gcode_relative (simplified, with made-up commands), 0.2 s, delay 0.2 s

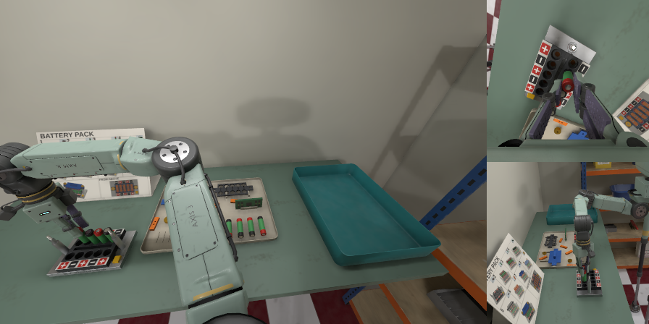R 591 452 106, 0 0 -100, 89 45 0, 19. Base. Camera 243 -11 561, 81 -10 -58, -12 -99 0

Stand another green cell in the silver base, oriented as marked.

G91 G1 X-0.3 Y0.0 Z-4.9 A0.0 B0.0 C0.0 S0.1
